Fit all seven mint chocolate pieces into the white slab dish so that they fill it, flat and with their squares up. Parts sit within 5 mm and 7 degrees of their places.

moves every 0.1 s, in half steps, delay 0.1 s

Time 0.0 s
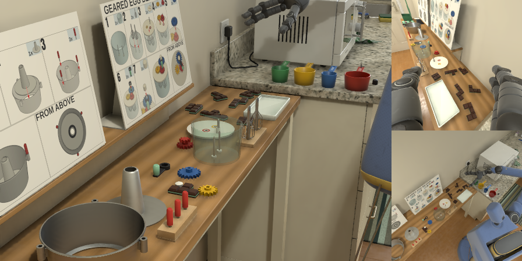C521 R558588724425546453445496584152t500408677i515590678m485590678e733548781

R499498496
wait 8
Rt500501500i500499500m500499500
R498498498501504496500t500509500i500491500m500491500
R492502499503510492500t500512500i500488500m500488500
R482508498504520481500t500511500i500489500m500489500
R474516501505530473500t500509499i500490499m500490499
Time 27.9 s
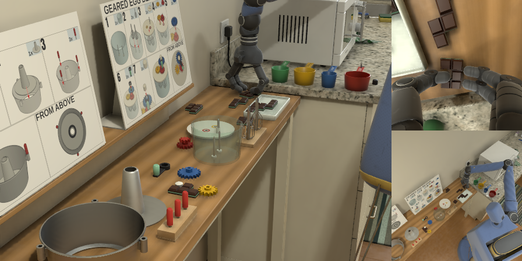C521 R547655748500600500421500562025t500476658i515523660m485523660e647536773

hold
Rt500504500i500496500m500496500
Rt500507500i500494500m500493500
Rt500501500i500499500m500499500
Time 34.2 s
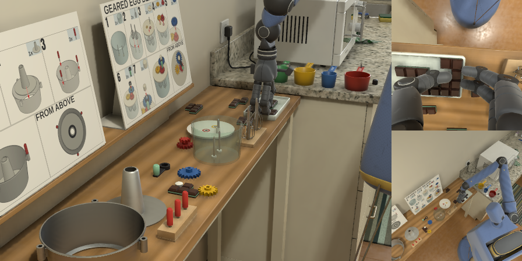C521 R556652686500600499463499407020t500478659i515520660m485520660e628517753

hold
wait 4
R500494498
R500488498
R492476499
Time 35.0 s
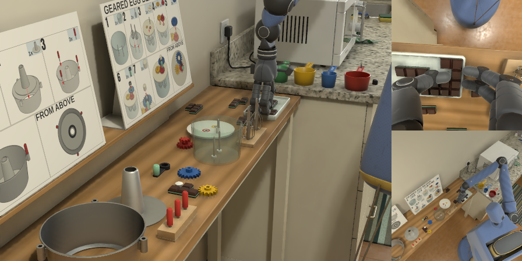C521 R556652686500600499463499407022t500477659i515522660m485522660e628516753

R480470503
R457472509
R432480519t500497500i500504500m500503500e477498481
R409490528500498500500t500488501i500512500m500512500e461504475
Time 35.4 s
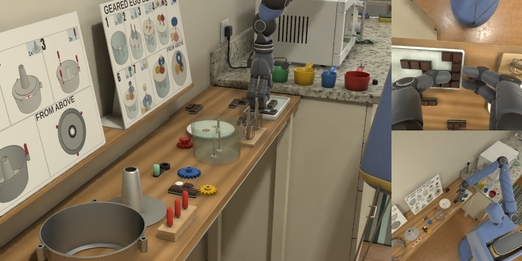C521 R549646688500600499463499407023t500477659i515522660m485522660e626514750

R395496531t500485506i500520511m500520511e450510470
R389498534502498500500t500480516i500525518m500525518
R387498532t500481516m500519516
R387498532502498502500m500510508e438520459
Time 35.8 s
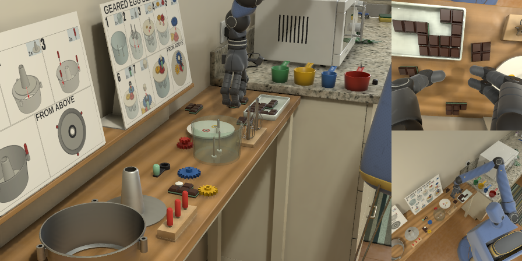C521 R528646695501600499464500407065t500458670i515545674m485545674e615517743

R391500532i500503502m500503502e440520457
R405500528502498502500t500496501e445522461
R424502522502498502500t500500499e454522468
R449502514t500500499e469516480
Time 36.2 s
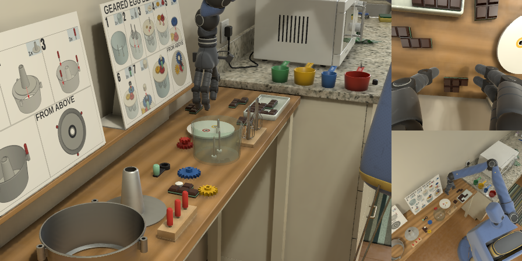C521 R506646702501600499465500406081t500447677i515551678m485551678e603521734

R473502507
R490500501
hold
hold
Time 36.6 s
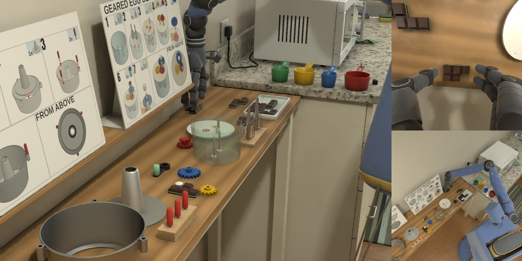C521 R501647704501600500466500406080t500448676i515551678m485551678e601522733

hold
R500498498
R500498498500498500500
hold
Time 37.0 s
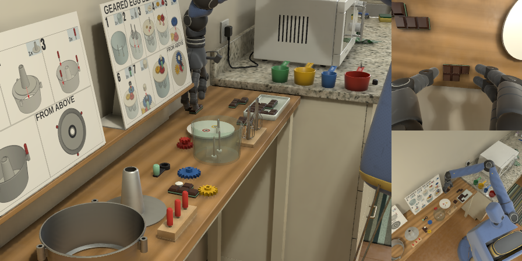C521 R501647704500600500466500406080t500448676i515551678m485551678e601522733

hold
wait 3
R500504498
R500510498
R500518498
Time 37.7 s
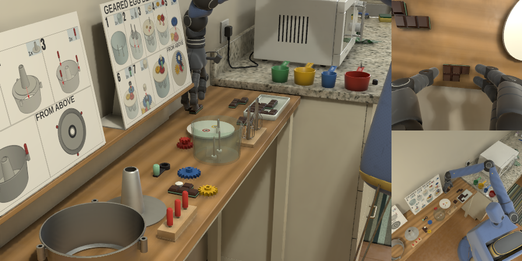C521 R501648704500600500467500406080t500448676i515551678m485551678e601522733

R500520498
R502518498
R502512498
R500506498
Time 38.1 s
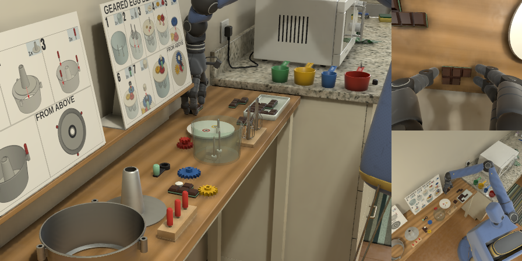C521 R501652704500600500467500406080t500448676i515551678m485551678e600525734

hold
Rt500504500i500496500m500496500
Rt500505499i500495499m500495499
hold
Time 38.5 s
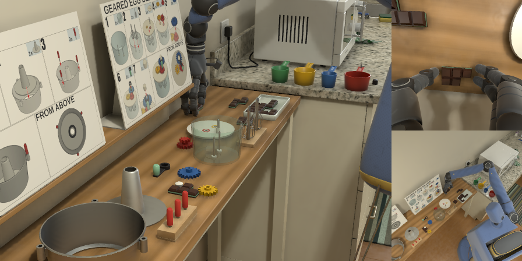C521 R501652704500600499467500406076t500450676i515549678m485549678e600525734

Rt500505495i500495496m500495497
Rt500503500i500498500m500497500
Rt500505500i500496500m500496500
Rt500507499i500494499m500494498
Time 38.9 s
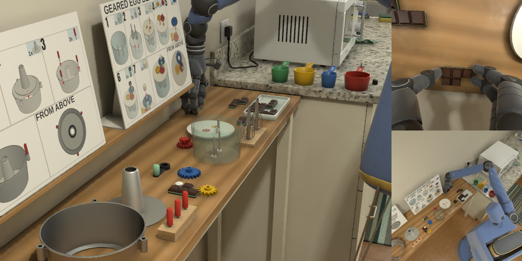C521 R501653704500600500467500406067t500455674i515545676m485544676e600525734

Rt500508498
hold
Rt500502499i500499499m500499499
R501498496m500499500
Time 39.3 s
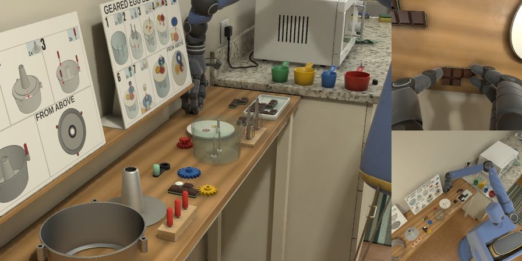C521 R501652704500600500467500406061t500458673i515541675m485542674e600525734

R503498496
R507498493t500502499m500498500
R517498488
R524500483
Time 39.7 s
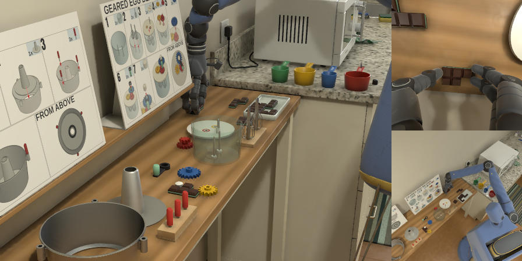C521 R502652703500600500467500406062t500457673i515542675m485542674e601525735

R532498480e513494508
R534498480
R532498480
R526500483500500500500
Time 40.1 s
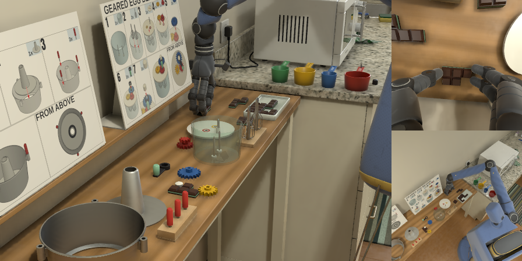C521 R509652700500600500467500406062t500458673i515541674m485542674e604523737

R519500488
R511500491
R505498493t500501500m500499500
Rt500499501i500501501m500501501
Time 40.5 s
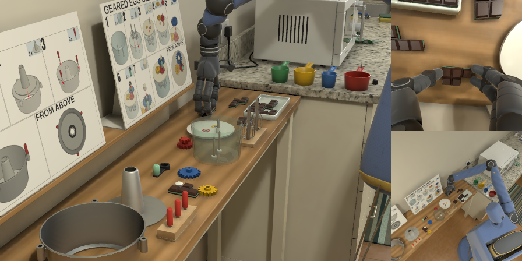C521 R511652698500600500467500406061t500458673i515541674m485542674e605523738

Rt500498504i500503504m500502504
Rt500496504i500504503m500504503
Rt500496503i500504502m500504502
Rt500493501i500505501m500506501
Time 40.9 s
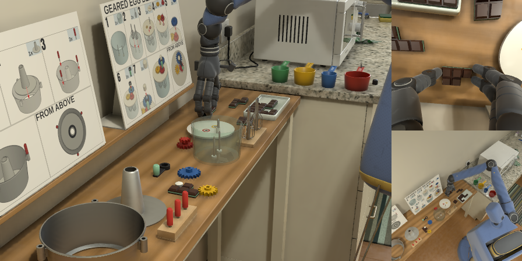C521 R512652698500600500467500406069t500454676i515545678m485545678e605523738

Rm500506500
Ri500505501m500507501
Rt500498500i500504500
Ri500505500m500501500
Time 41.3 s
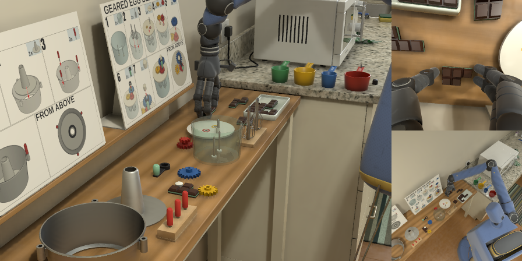C521 R512652698500600500467500406079t500448677i515549678m485552678e606523738

R502496498
R502494498i500501500m500499500
Ri500499500
hold
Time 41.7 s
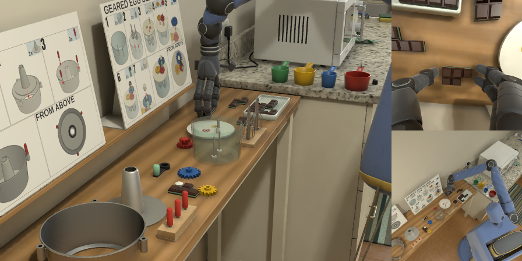C521 R512652698500600500467500406081t500448677i515552678m485551678e606522738

hold
R500494498
R500492498500502500500
R500488498500510500500
R500486498502520500500
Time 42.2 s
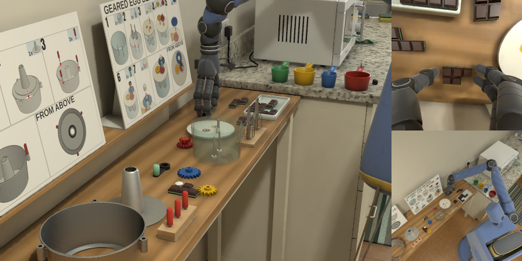C521 R512651698500600500464500407081t500448677i515551678m485551678e606522738

R498484500502540500500e499506504
R498482502500560500500t500504500i500496500m500496500e499514510
R497482504500574500500t500510491i500488489m500488489e500522516
R499484506500580500500t500512487m500488488e500526518
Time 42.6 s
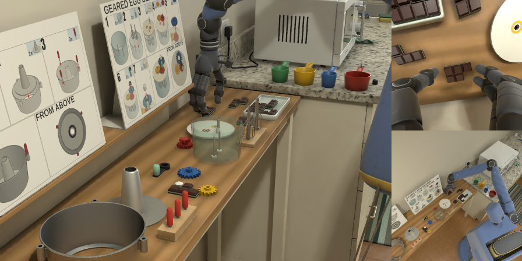C521 R511647699500600500431500428072t500452675i515547677m485546677e607524740

R497488506500582500500t500512484i500488484m500488484e498528518
R497492506502584500500t500507494i500499500m500500501e496530517
R497502504502584500500t500501502i500499501m500500502e493524509
R497510504502584500500t500497503i500498496m500498496e494508499
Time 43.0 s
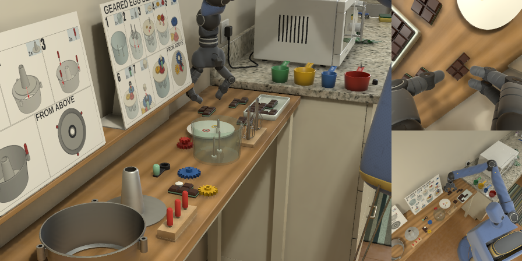C521 R511646701500600500402500480053t500463663i515538668m485539668e607529744

R497512504502578502500t500499498m500496493e496510502
R499512504500570502500t500501494m500497493e495524511
R501512504500552500500t500502496i500502500m500502500
R498510502500532500500t500501501i500499500m500499500
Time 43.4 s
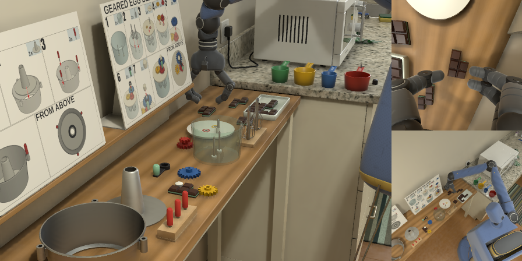C521 R510649703500600500404500529049t500463660i515534661m485534661e606531745

R498508498t500499501i500500499m500500499
R499504496500504500500t500500501i500500499m500500499
Rt500502499i500498499m500498499
Rt500501498i500501500m500501500
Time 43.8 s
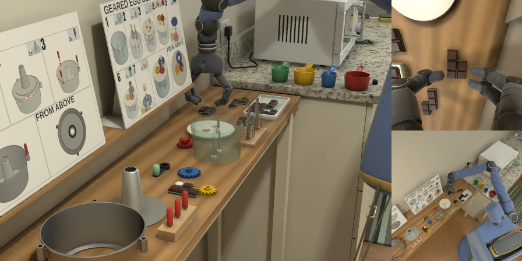C521 R510651703500600500407500536048t500464661i515534660m485534661e606533745

Rt500501497i500500499m500500499
Ri500501500
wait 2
R499502496
R497510494502498502500
R497516494
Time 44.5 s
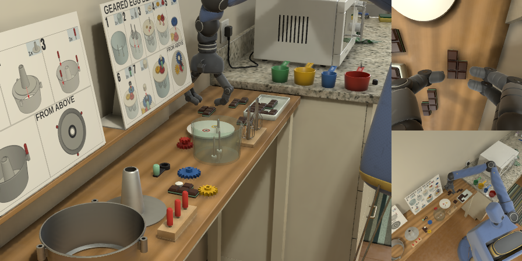C521 R510652702500600500406500535048t500464658i515535660m485534660e605534745

R499516496
R500514498
R500510498
R500506498
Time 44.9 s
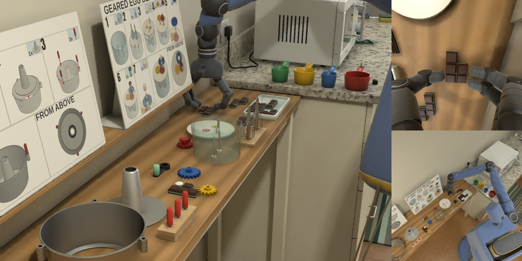C521 R509655702500600501406499535048t500464658i515535660m485534660e604536746

hold
hold
Rt500503500i500496500m500496500
Rt500509500i500495500m500495500
Ri500495500
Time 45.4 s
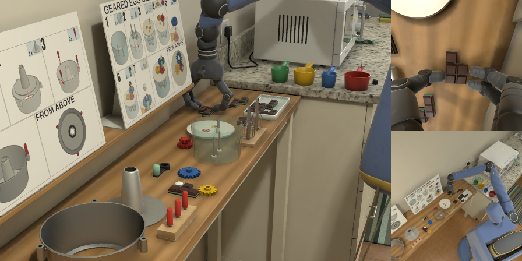C521 R509656702499600501406499535042t500467659i515532660m485532660e604536746

Ri500495500m500495500
Rt500500499i500499499m500499499
Rt500501498i500497498m500497499
Rt500504497i500496498m500496498
hold
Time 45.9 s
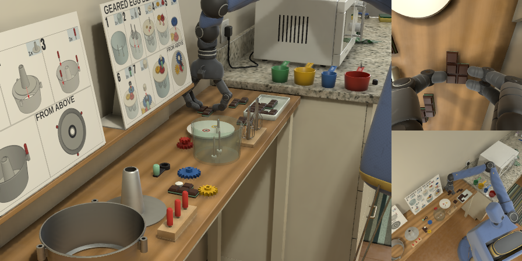C521 R509656702499600501406499535039t500469659i515530660m485530660e604536746

Rt500505498
hold
hold
Ri500496499
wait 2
R501494496
R502490498500498500500
R508486501500492500500
R517482506500482498500
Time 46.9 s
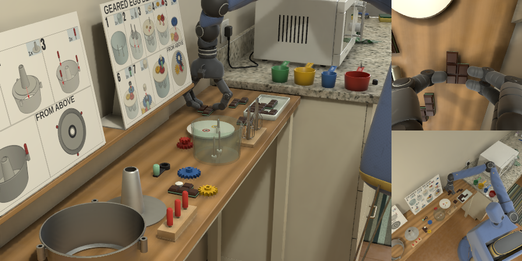C521 R510654703499600501405499532039t500469659i515530660m485530660e605535746

R540480515500462498500e532472514
R562480526500442500500e554464527
R584478540500428500500e575458539
R599478546498420498500e588460543
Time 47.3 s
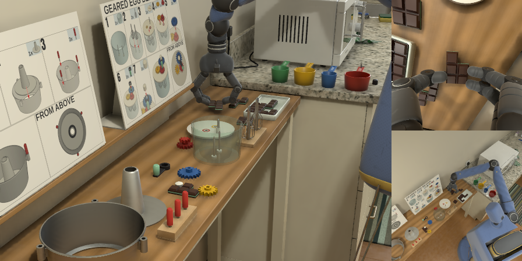C521 R522651708499600501400499495039t500469659i515530660m485530660e616528751

R607478549498418498500e596460544
R609482549500416498500e600462542
R607488549500416498500e598468538
R602494546500418498500e595474532
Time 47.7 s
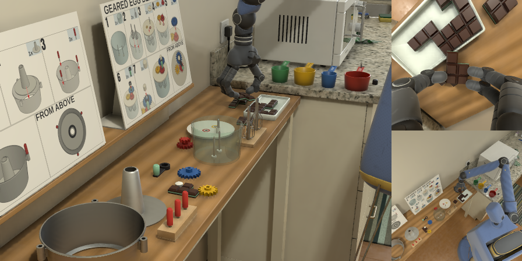C521 R544647719499600500421499439039t500469659i515530660m485530660e638519760

R590498543500424498500e582480526
R573502533500432498500e565488520
R549502520500452498500
R527502509500472498500
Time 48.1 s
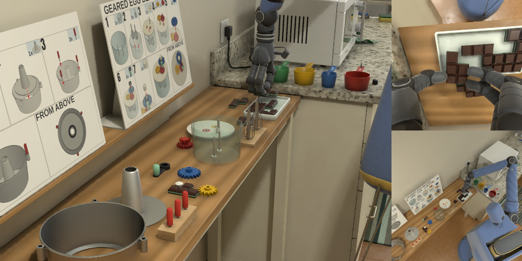C521 R560648726499600499458499409039t500469659i515530660m485530660e653515765

R510498503
hold
R500498498502500498500
hold
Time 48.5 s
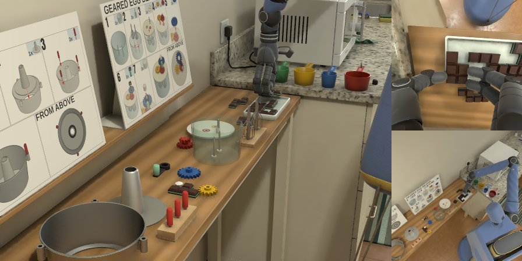C521 R561648727500600499463499407039t500469659i515530660m485530660e654515765

hold
hold
R500500498
R500504498
R500508498
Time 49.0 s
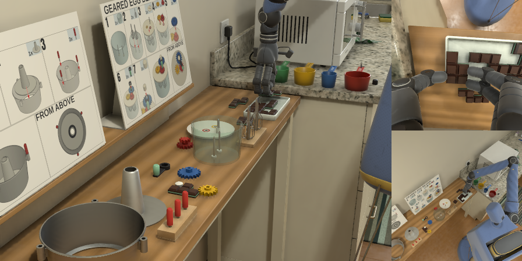C521 R561649727500600500463500407039t500469659i515530660m485530660e653515765

R500508498
R500508498
R500508498
R499506496
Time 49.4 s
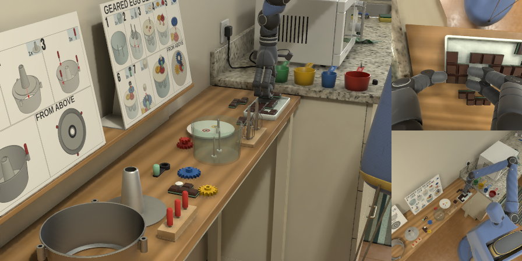C521 R561651727500600500463500407039t500469659i515530660m485530660e652517765

R499504496
hold
hold
hold
R500498498
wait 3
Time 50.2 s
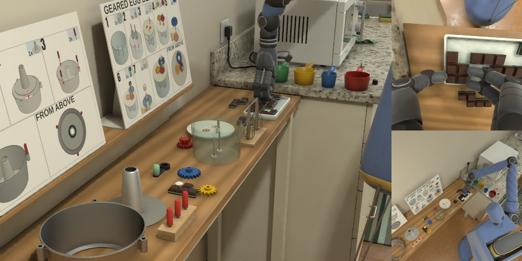C521 R561652727500600500463500407039t500469659i515530660m485530660e652518765

Rt500503499i500498500m500498500
Rt500500501i500499500m500499500
Rt500498500i500502500m500502500
Rt500497500i500503500m500503500
hold
Rt500498500
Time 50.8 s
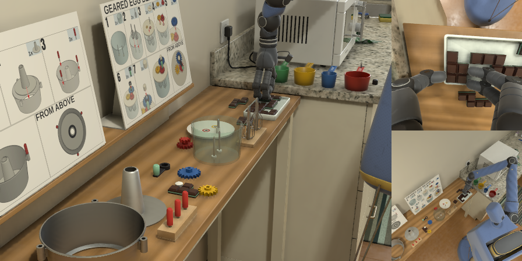C521 R561652727500600500463500407044t500466659i515533660m485533660e652518765

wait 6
R500494498
R499490496
R495484495500508500500
R487482494500522500500t500506500i500496500m500496500e496496497
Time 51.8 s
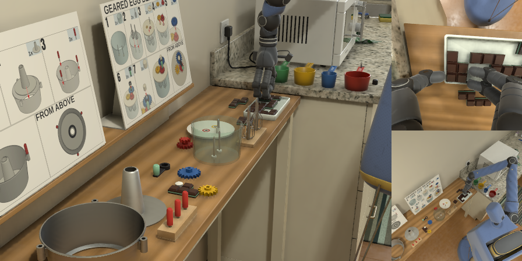C521 R561651727500600500461500408045t500466659i515533660m485533660e652517765

R473484491500542500500t500507500i500495500m500495500e483502494
R460488487500558500500i500495500e469512496
R454494484500570500500t500504500i500495500m500495500e461522497
R452496484502578500500i500495500m500495500e457526497
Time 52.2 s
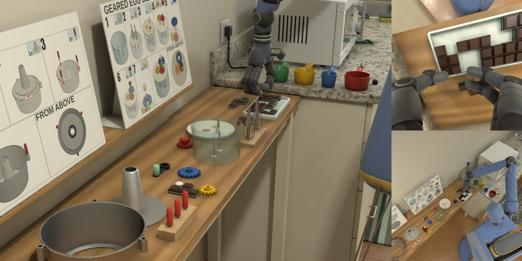C521 R553649725500600499429499430033t500473659i515528660m485528660e646518764

R450498484502580502500i500495500m500495500e457528497
R450498484502580502500t500498499i500499500m500500501e457526495
R450498484500580502500t500500499i500499500m500499500e457528495
R450500484500578500500t500502500i500499500m500499500e457530495
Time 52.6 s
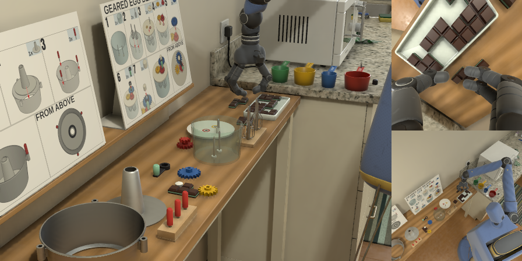C521 R543649722500600500402500480029t500473658i515524660m485525660e637523762

R454504486500572500500t500501500e459532495
R460506485502562502500t500503499i500497499m500497499e463530495
R472506489502544502500t500501500i500499500m500499500e473524497
R483502492500526502500i500501500e486516500
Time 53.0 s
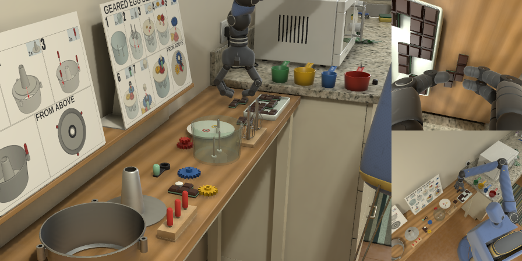C521 R534650720500600500403500525024t500475658i515522660m485523660e630528761

R495502495500512500500i500501501
hold
R500498498
hold
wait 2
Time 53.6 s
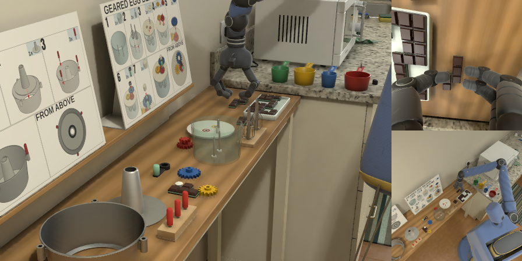C521 R534651720500600500405500530025t500475659i515523660m485523660e629529761

R498504496
R498510496
R498514496
R498514496
R499514496
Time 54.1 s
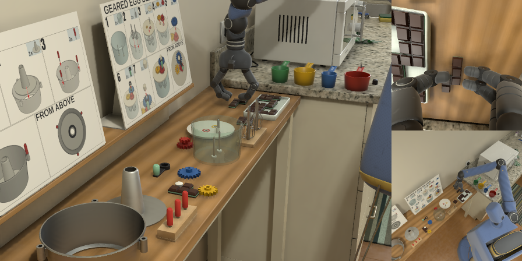C521 R533653720500600500405500530025t500475659i515523660m485523660e628531761

R500512498
R500506498
hold
hold
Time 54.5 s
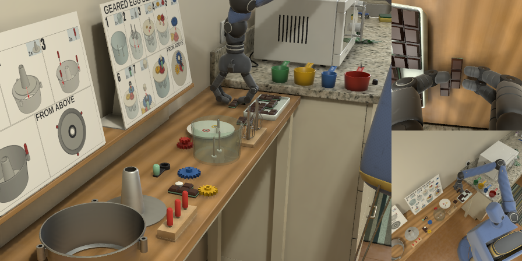C521 R533656720500600500405500530025t500475659i515523660m485523660e627532761

Rt500508500i500494500m500495500
Rt500510500
Rt500504500m500495500
Rt500498500i500499500m500495500
Rt500499498i500498498m500498499
